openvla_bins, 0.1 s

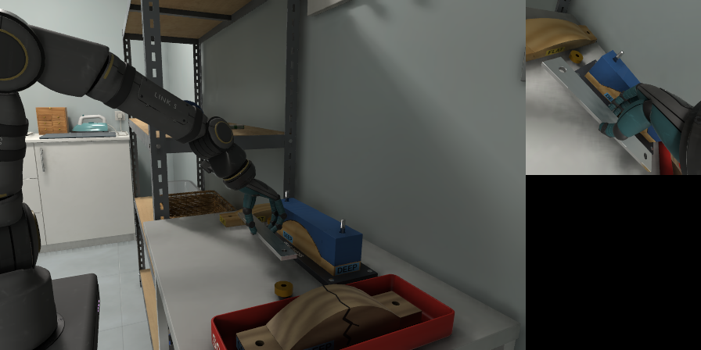R -1 109 702, -1 98 20, 92 -7 39, 25, tips 13 21 104, 17 59 105, 3 59 105. Base. Camera 1118, 1 -98 -20

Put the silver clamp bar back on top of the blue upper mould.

133 116 126 128 128 128 32 128 128 128 128 128 128 128 128 128 128 128 128
